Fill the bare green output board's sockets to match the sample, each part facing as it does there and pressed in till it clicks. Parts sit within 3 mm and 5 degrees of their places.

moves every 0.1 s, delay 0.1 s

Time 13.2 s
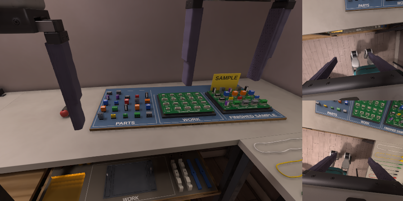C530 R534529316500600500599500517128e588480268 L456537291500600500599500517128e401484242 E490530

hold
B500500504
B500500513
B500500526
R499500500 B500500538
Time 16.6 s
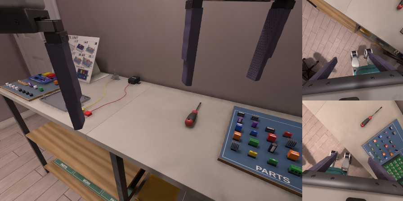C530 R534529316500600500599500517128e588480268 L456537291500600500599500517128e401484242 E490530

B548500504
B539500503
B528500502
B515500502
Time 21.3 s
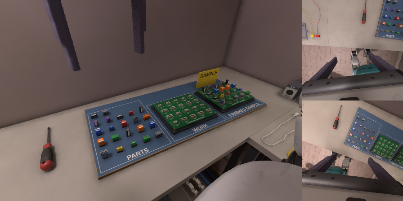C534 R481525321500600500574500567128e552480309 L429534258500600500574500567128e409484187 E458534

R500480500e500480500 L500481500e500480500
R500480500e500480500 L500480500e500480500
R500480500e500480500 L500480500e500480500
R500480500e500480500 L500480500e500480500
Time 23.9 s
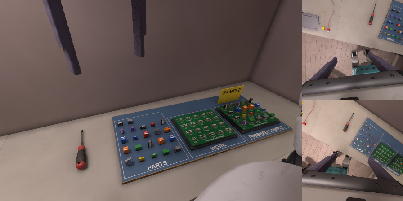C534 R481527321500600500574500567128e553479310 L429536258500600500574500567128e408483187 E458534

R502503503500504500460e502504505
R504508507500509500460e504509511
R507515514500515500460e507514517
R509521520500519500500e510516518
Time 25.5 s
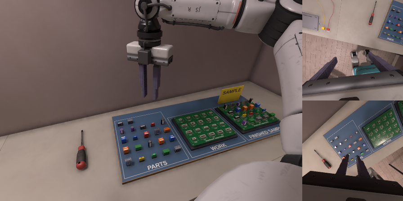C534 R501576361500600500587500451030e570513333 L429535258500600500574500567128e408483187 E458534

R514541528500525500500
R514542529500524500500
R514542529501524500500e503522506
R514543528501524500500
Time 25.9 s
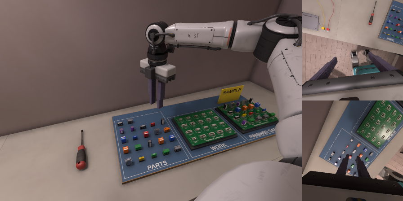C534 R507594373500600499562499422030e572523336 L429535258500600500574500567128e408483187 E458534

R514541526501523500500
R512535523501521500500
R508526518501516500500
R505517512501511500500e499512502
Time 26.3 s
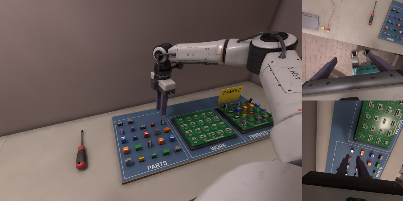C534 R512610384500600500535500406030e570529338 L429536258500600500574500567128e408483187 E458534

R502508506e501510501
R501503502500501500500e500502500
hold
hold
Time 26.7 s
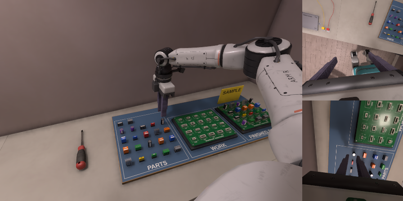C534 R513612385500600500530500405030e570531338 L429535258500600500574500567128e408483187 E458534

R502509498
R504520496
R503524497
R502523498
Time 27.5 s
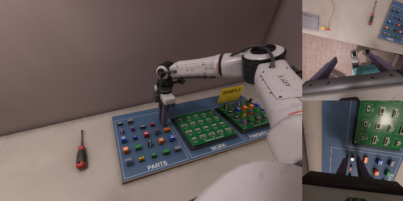C534 R514625384500600500531500405030e570535339 L429535258500600500574500567128e408483187 E458534

R500500500
R500500500500500500470
hold
R500500500
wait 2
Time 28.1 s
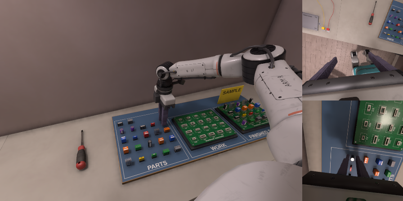C534 R514625384500600500531500405015e570535339 L429535258500600500574500567128e408483187 E458534

hold
R500499500
R500493500
R501486500
R509474500
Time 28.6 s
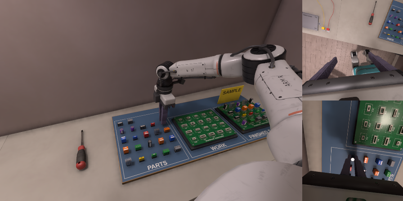C534 R515623384500600500531500405015e571534338 L429535258500600500574500567128e408483187 E458534

R519466501
R533471501
R543482501
R539492501
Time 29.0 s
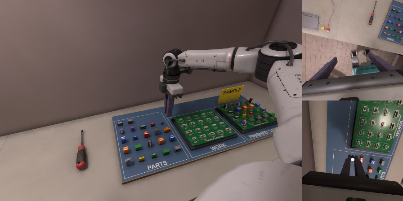C534 R525611384499600500531501405015e583534333 L429536258500600500574500567128e408483187 E458534

R530499501
R516501500
R505501500
R501500500500500499500
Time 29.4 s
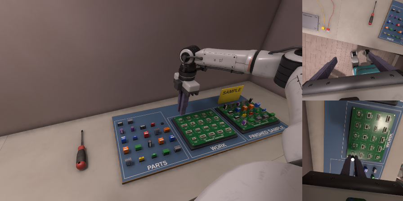C534 R536610384499600500531500405015e588535331 L429535258500600500574500567128e408483187 E458534

hold
R500502501
R499510500
R499518499
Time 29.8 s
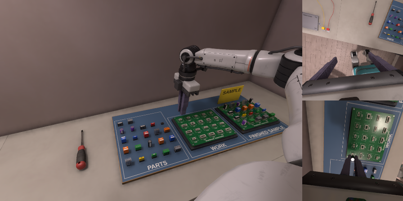C534 R536611385500600500531500405015e588536331 L429535258500600500574500567128e408483187 E458534

R499518500e498500501
R500514500e498498501
R500509500
R500508500
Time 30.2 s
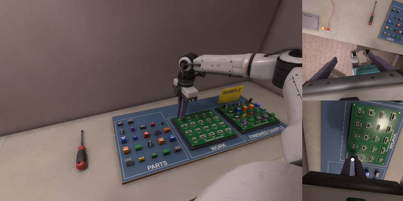C534 R536618384500600500531500405015e587536331 L429536258500600500574500567128e408483187 E458534

R501510500
R502512500
R501514500
R500514499
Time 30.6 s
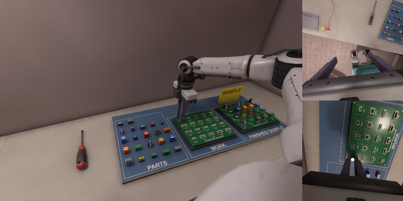C534 R536620385500600500531500405015e587536332 L429536258500600500574500567128e408483188 E458534

R498515499
R497515498e499506501
R498515499e501508500
R500514499
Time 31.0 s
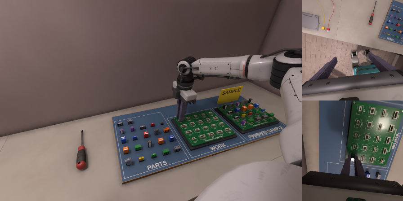C534 R535620385501600501531501405015e586537333 L429536258500600500574500567128e408483188 E458534

R500508499
R500502499
R500499499
R500498499
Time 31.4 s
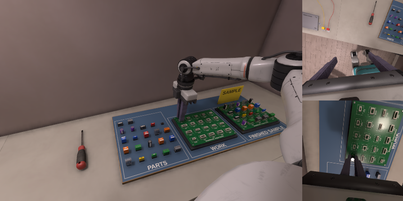C534 R536620384500600500531500405015e587538331 L429536258500600500574500567128e408483187 E458534

hold
R500497500
hold
hold
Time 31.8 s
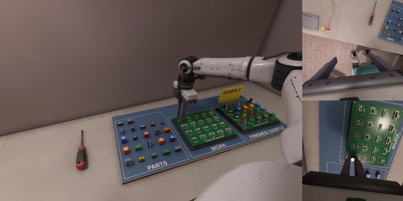C534 R536620384500600500531500405015e587538331 L429536258500600500574500567128e408483187 E458534

R500497499500500500516
hold
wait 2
R500499500
hold
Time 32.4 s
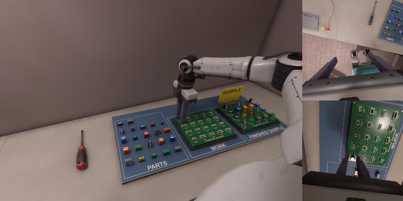C534 R536619384500600500531500405031e587538332 L429536258500600500574500567128e408483187 E458534

R500496500
R500486499
R498481498
R494485496
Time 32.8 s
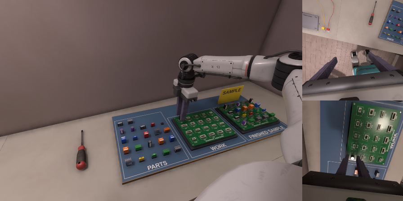C534 R536615384500600500531500405031e588537331 L429536258500600500574500567128e408483187 E458534

R486491492
R476495486
R467499481
R461505477e483492508
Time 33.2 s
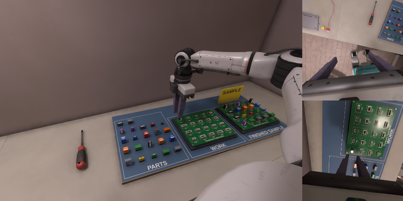C534 R528612379500600500531500405031e585536333 L429536258500600500574500567128e408483187 E458534

R461510476500500500500
R464514478
R470515482
R478512487
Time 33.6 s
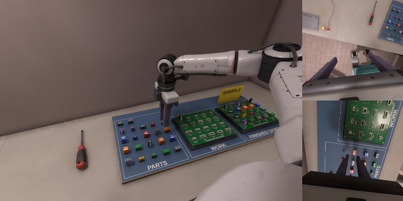C534 R510617369501600500531500405031e576534337 L429536258500600500574500567128e408483187 E458534

R487507492
hold
R499500500
hold
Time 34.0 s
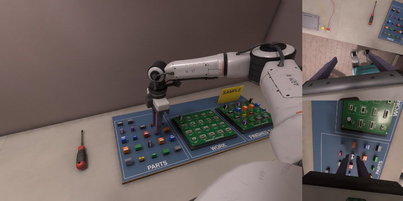C534 R507619367500600500531500405031e574534338 L429536258500600500574500567128e408483187 E458534

hold
R500509500
R500517501
R501516501
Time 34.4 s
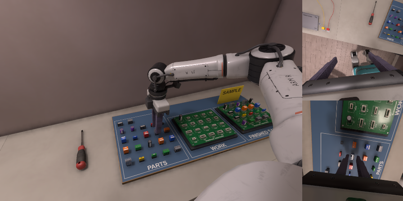C534 R507623367500600500531500405031e573535338 L429536258500600500574500567128e408483187 E458534

R500511500
R500506500
hold
hold
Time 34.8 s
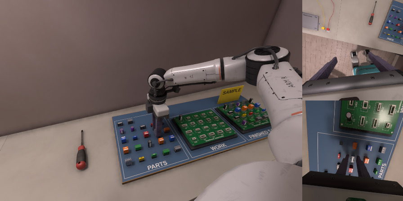C534 R507626367500600500531500405031e572536338 L429536258500600500574500567128e408483187 E458534

R500500500500500500470
hold
hold
hold
R500499500
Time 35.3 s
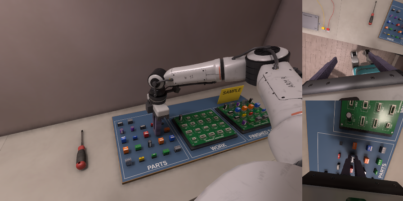C534 R507626367500600500531500405013e572536338 L429536258500600500574500567128e408483187 E458534

R500494500
R501486500
R505477502
R510471505
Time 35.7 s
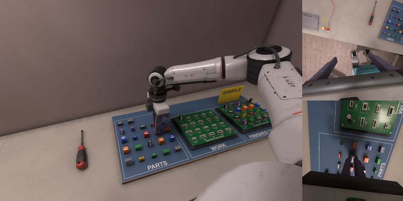C534 R507622367500600500531500405013e574535337 L429536258500600500574500567128e408483187 E458534

R520475510
R529482515
R537486520
R542488522e522502489
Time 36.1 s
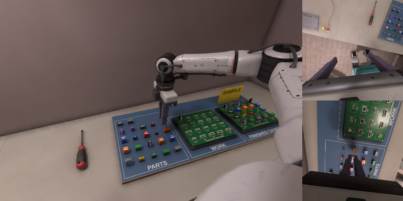C534 R517611372500600500531500405013e583535334 L429536258500600500574500567128e408483187 E458534

R544492523e520502489
R543497522e516504491
R540502521e512504493
R535505519
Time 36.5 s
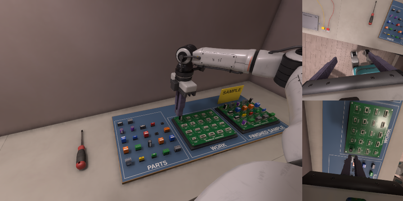C534 R536608382499600500531500405013e590536329 L429535258500600500574500567128e408483187 E458534

R526505514
R517504509
R508502505
hold
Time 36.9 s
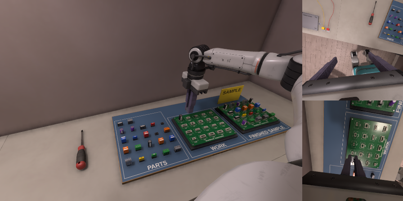C534 R546610388500600500531500405013e592537328 L429535258500600500574500567128e408483187 E458534

hold
R500500500
R500501500
R500510500
R500519499
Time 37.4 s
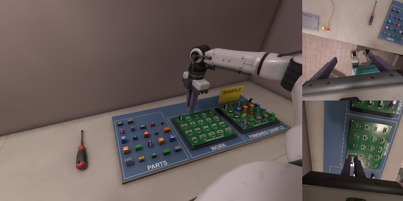C534 R547611388500600500531500405013e592537328 L429535258500600500574500567128e408483187 E458534

R500518499
R500513500
R500510500
R500509500
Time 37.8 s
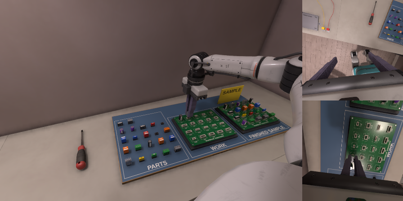C534 R547618388500600500531500405013e591538329 L429535258500600500574500567128e408483187 E458534

R501510500
R502513500
R501516500
R500518499
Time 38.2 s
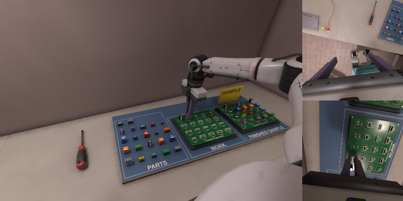C534 R547620388500600501531501405013e591539330 L429536258500600500574500567128e408483188 E458534

R498516499
R497516498
R498516498
R500515499
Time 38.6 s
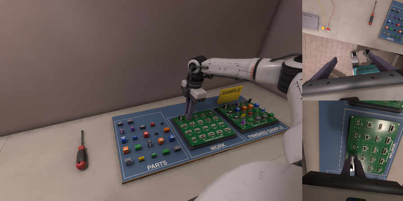C534 R546620389500600501530501405013e590539330 L429536258500600500574500567128e408483188 E458534

R500509499
R501503499
R500500499
R500498499
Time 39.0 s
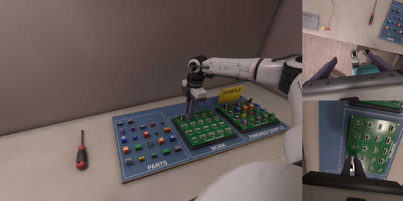C534 R547620388500600500531500405013e591539329 L429535258500600500574500567128e408483187 E458534

hold
hold
R500498500500500500517
hold
hold
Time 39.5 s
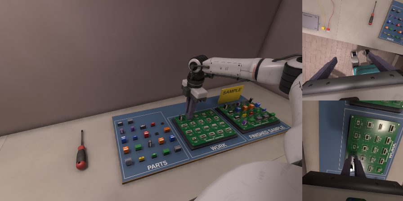C534 R547620388500600500531500405017e591539329 L429535258500600500574500567128e408483187 E458534

hold
hold
hold
R500495500
R500485499
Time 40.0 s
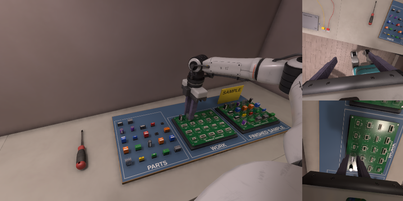C534 R547619388500600500531500405030e592539329 L429535258500600500574500567128e408483187 E458534

R497481499
R492485498
R482490496
R471494493
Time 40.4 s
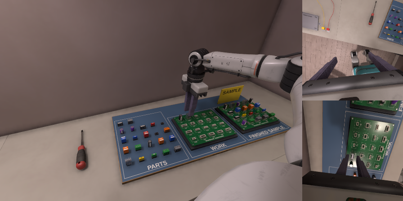C534 R544612387500600500531500405030e591537329 L429535258500600500574500567128e408483187 E458534

R461496490e482491510
R454496489e477490512
R450497488e471490514
R450499487e469490513
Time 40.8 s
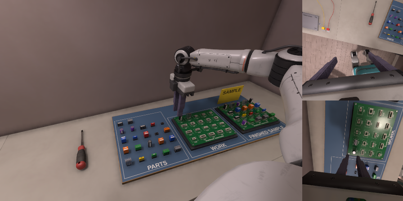C534 R526610383500600500531500405030e580534335 L429536258500600500574500567128e408483187 E458534

R450500487
R450502488
R450505488
R450507488
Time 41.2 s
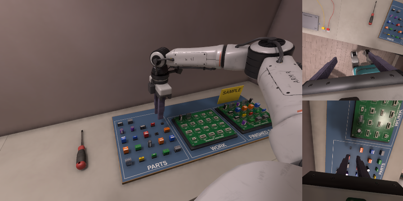C534 R504611377501600500531500405030e565531340 L429536258500600500574500567128e408483187 E458534

R449508488
R450510488
R452511488
R456511489
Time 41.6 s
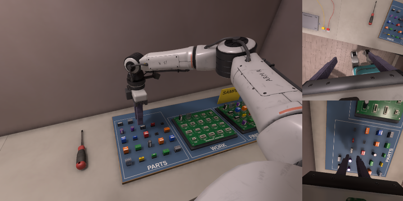C534 R482615372501600500531500405030e546532342 L429536258500600500574500567128e408483187 E458534

R465510492e467504498
R475507494e476500497
R485504496e487501498
R494501499
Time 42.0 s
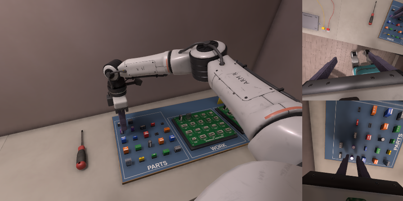C534 R468619369501600500531500405030e534534341 L429536258500600500574500567128e408483187 E458534

hold
hold
hold
R500500500
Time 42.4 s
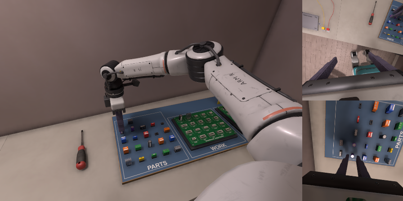C534 R467619368500600500531500405030e534534341 L429536258500600500574500567128e408483187 E458534

R500502500
R500509501
R500516501
R500516501
R501513500
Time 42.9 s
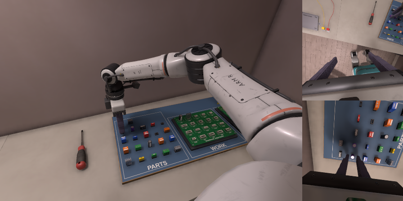C534 R467624369500600500531500405030e533536341 L429536258500600500574500567128e408483187 E458534

hold
R500502500
hold
R499500500500500500470
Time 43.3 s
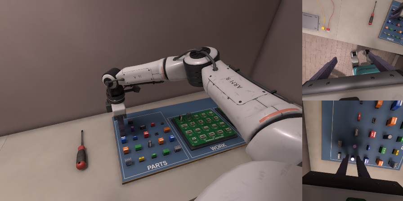C534 R467626369500600500531500405030e533537341 L429536258500600500574500567128e408483187 E458534

hold
hold
hold
hold
hold
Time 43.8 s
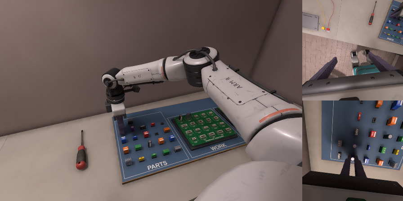C534 R467626369500600500531500405015e533537341 L429536258500600500574500567128e408483187 E458534

R500497500
R500491500
R503482500
R509474502
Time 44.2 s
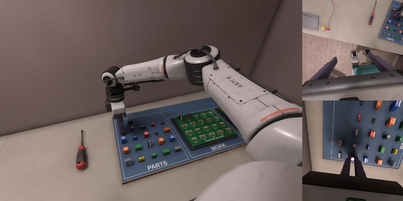C534 R467622369500600500531500405015e535535341 L429536258500600500574500567128e408483187 E458534

R518475505
R529483507
R539490510
R546491511
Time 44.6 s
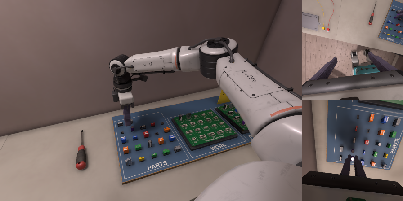C534 R479614372500600501531501405015e547531342 L429536258500600500574500567128e408483187 E458534

R549490512
R550491513e542496494
R550493513e538498493
R549494512e536502492
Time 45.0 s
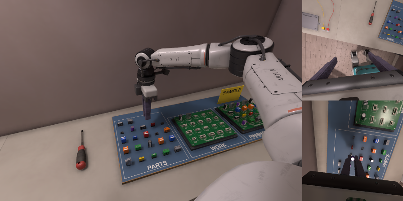C534 R504609378500600500531500405015e565530339 L429535258500600500574500567128e408483187 E458534

R549496513e535503490
R550498513
R550499513
R550500512
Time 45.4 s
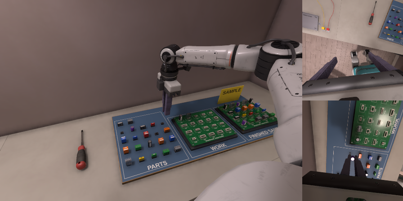C534 R526608383500600500531500405015e581533335 L429536258500600500574500567128e408483187 E458534

R550501513
R550503513
R547504512
R543505511
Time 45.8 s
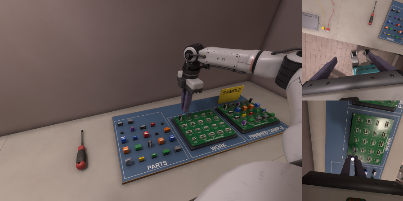C534 R545610388499600500531500405015e591537329 L429536258500600500574500567128e408483187 E458534

R536504509
R526503507
R515501504
hold
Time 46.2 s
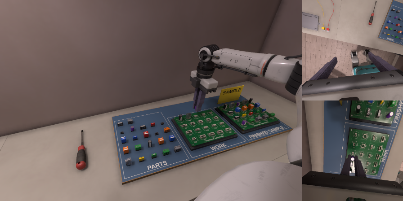C534 R557611391500600500531500405015e595539326 L429536258500600500574500567128e408483187 E458534

R500500500
hold
hold
R499510500
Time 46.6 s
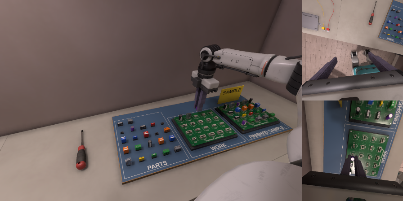C534 R557611391500600500531500405015e595539326 L429536258500600500574500567128e408483187 E458534

R499520500
R500519500
R500513500
R500510500
